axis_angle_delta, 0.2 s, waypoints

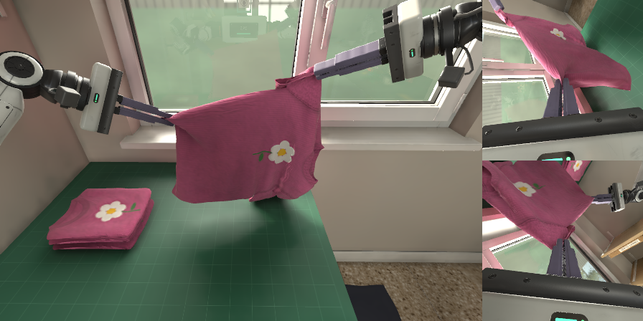R 654 -170 1204, 46 79 -41, -34 58 74, 3. L 657 174 1092, 42 -76 -50, -49 27 -83, 4. Base. Head 0 35. Camera 158 0 1321, 82 0 -57, 0 -100 0

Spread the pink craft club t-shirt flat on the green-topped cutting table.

right position: 0.1 0.0 0.1; rotation: 0.47 -0.64 -0.61 0.1; gripper: 0.0
left position: 0.0 0.0 0.0; rotation: 0.56 -0.62 -0.55 0.1; gripper: 0.0
base: 0.0 0.0 0.0
head: 0.0 -0.1
